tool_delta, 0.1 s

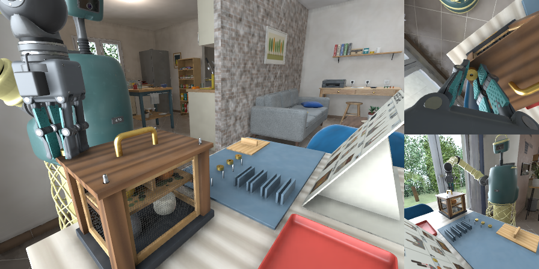R -255 116 338, 0 100 -1, 100 0 -6, 21. Base. Camera 328, -1 29 96, 100 3 0

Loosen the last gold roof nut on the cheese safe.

R499501498500500489491 B500500500
